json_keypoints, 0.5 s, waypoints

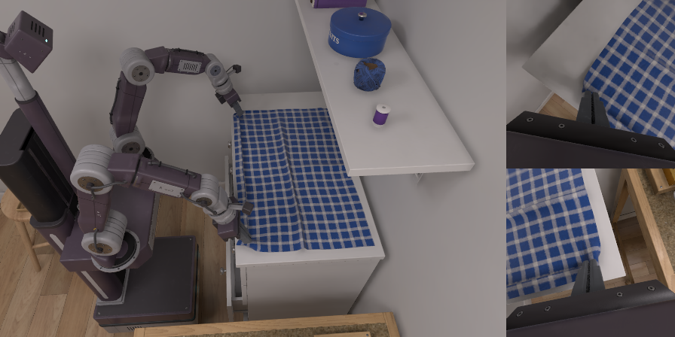R 465 -204 898, 37 -1 -93, -4 -100 -1, 2. L 465 371 897, 34 15 -93, 42 -91 1, 2. Camera 454 -729 1842, 4 64 -76, 100 -6 0
{"right": {"points": [420.4, -203.1, 1008.8, 465.8, -192.8, 897.6, 465.0, -215.1, 897.5]}, "left": {"points": [423.9, 353.4, 1008.7, 469.3, 361.3, 897.3, 460.0, 381.5, 897.2]}}

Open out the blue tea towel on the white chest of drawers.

{"right": {"points": [410.6, -203.1, 1001.6, 450.1, -193.2, 888.1, 449.0, -216.9, 888.1]}, "left": {"points": [412.9, 355.7, 1001.8, 453.4, 362.1, 888.4, 443.2, 383.3, 888.4]}}
